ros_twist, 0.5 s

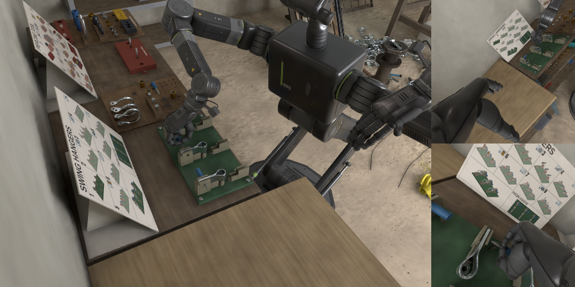R 531 -130 35, 1 4 -100, 96 -28 0, 0, tips 18 38 105, 19 54 108, 7 45 63, -10 43 56, -22 42 51. L 326 367 311, 0 0 -100, -87 49 0, 96, tips 15 12 123, 21 -106 124, 4 -106 125, -13 -107 122, -28 -104 102. Base. Camera 999 546 861, -48 -52 -71, -75 67 2

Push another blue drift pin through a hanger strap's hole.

right_twist: {linear: {x: 0.006, y: 0.025, z: 0.002}, angular: {x: -0.04, y: 0.02, z: 0.00}}
right_gripper: {position: 0.000}
right_thumb: {thumb_x: 0.000, thumb_y: 0.000, thumb_z: 0.000}
right_index: {index_x: 0.000, index_y: 0.000, index_z: 0.000}
right_middle: {middle_x: 0.000, middle_y: 0.000, middle_z: 0.000}
right_ring: {ring_x: 0.000, ring_y: 0.000, ring_z: 0.000}
right_little: {little_x: 0.000, little_y: 0.000, little_z: 0.000}
left_twist: {linear: {x: 0.000, y: 0.000, z: 0.000}, angular: {x: 0.00, y: 0.00, z: 0.00}}
left_gripper: {position: 0.096}
left_thumb: {thumb_x: 0.000, thumb_y: 0.000, thumb_z: 0.000}
left_index: {index_x: 0.000, index_y: 0.000, index_z: 0.000}
left_middle: {middle_x: 0.000, middle_y: 0.000, middle_z: 0.000}
left_ring: {ring_x: 0.000, ring_y: 0.000, ring_z: 0.000}
left_little: {little_x: 0.000, little_y: 0.000, little_z: 0.000}
cmd_vel: {linear: {x: 0.000, y: 0.000}, angular: {z: 0.000}}
